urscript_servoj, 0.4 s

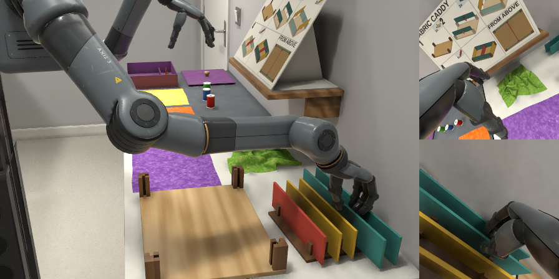R joints 24 33 -23 68 32 -42 13, 679 -348 902, 6 0 -100, 100 6 6, 16, tips 17 30 124, 25 63 125, 6 62 124, -14 63 121. L joints 13 18 -18 144 7 -115 30, 447 176 1183, 0 0 -100, -100 0 0, 96, tips 17 13 122, 29 -106 123, 6 -107 125, -18 -107 121. Torso joints 818. Base. Camera 144 -1085 1416, 25 89 -38, 96 -27 0
servoj([0.4240, 0.5835, -0.3942, 1.1811, 0.5500, -0.7364, 0.2217]) # right
rq_move(212) # right
set_thumb([0.017, 0.030, 0.124]) # right
set_index([0.025, 0.063, 0.125]) # right
set_middle([0.006, 0.062, 0.124]) # right
set_ring([-0.014, 0.063, 0.121]) # right
servoj([0.2231, 0.3143, -0.3218, 2.5097, 0.1144, -2.0086, 0.5299]) # left
rq_move(0) # left
set_thumb([0.017, 0.013, 0.122]) # left
set_index([0.029, -0.106, 0.123]) # left
set_middle([0.006, -0.107, 0.125]) # left
set_ring([-0.018, -0.107, 0.121]) # left
set_torso([0.818])
set_base([0.000, 0.000, 0.0000])

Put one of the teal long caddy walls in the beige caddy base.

servoj([0.4252, 0.5759, -0.3996, 1.1604, 0.5496, -0.7257, 0.2179]) # right
rq_move(211) # right
set_middle([0.006, 0.063, 0.125]) # right
servoj([0.2242, 0.3141, -0.3207, 2.5080, 0.1155, -2.0086, 0.5296]) # left
set_base([0.000, 0.000, 0.0003])
